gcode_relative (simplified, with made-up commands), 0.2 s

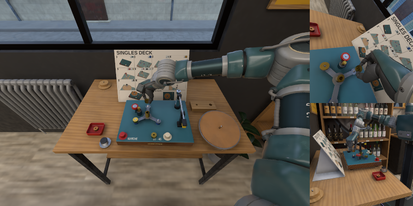R 568 -104 919, 0 0 -100, 91 42 0, 10, tips 15 30 124, 15 66 126, 7 44 67, -10 41 60, -22 41 54. Base. Camera 132 -25 1345, 68 -18 -71, -26 -97 0

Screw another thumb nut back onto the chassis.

G91 G1 X0.0 Y0.0 Z0.0 A0.0 B0.0 C0.0 S0.0
